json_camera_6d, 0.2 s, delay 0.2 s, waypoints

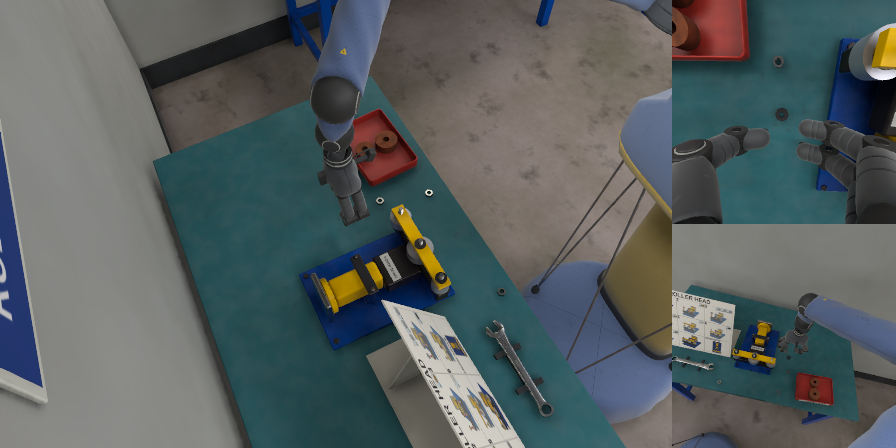R 22 -44 1309, 9 50 86, 41 77 -49, 32, tips 0 -28 159, 15 26 160, -15 26 160. Base. Camera 1182, -8 -51 -86
{"arm": {"position": [0.022, -0.044, 1.309], "rotation": [0.908, -0.397, 0.135, 0.409, 0.767, -0.494], "gripper": 0.032, "thumb": [0.000, -0.028, 0.159], "index": [0.015, 0.026, 0.160], "middle": [-0.015, 0.026, 0.160]}, "base": [0.000, 0.000, 0.000]}

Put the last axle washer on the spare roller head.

{"arm": {"position": [0.020, -0.032, 1.336], "rotation": [0.902, -0.404, 0.150, 0.423, 0.762, -0.490], "gripper": 0.031, "thumb": [0.000, -0.028, 0.159], "index": [0.015, 0.026, 0.160], "middle": [-0.015, 0.026, 0.160]}, "base": [0.000, 0.000, -0.001]}
